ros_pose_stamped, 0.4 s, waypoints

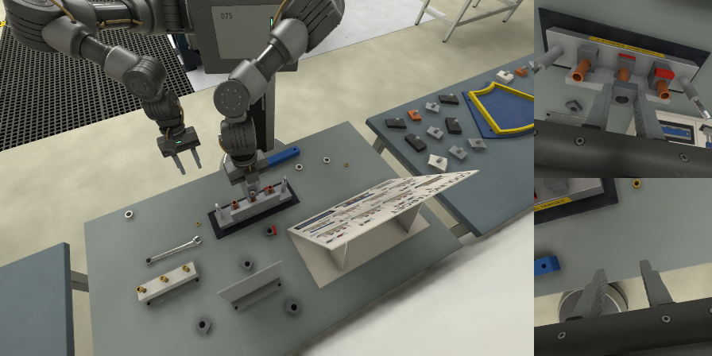R 517 -198 112, 31 14 -94, 41 -91 0, 42. L 612 -2 123, 16 8 -98, -41 91 1, 27. Base. Camera 961 40 741, -53 1 -85, 3 100 -1
right_pose: {position: {x: 0.5166, y: -0.1984, z: 0.1120}, orientation: {x: -0.963, y: -0.204, z: -0.170, w: 0.037}}
right_gripper: {position: 0.0424}
left_pose: {position: {x: 0.6120, y: -0.0017, z: 0.1231}, orientation: {x: -0.209, y: 0.974, z: 0.021, w: 0.085}}
left_gripper: {position: 0.0274}
base: {forward: 0.0000, left: 0.0000, turn_left: 0.000}

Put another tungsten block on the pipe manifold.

right_pose: {position: {x: 0.5162, y: -0.1976, z: 0.1125}, orientation: {x: -0.963, y: -0.204, z: -0.171, w: 0.037}}
left_pose: {position: {x: 0.6137, y: -0.0017, z: 0.1206}, orientation: {x: -0.207, y: 0.974, z: 0.016, w: 0.086}}
left_gripper: {position: 0.0000}
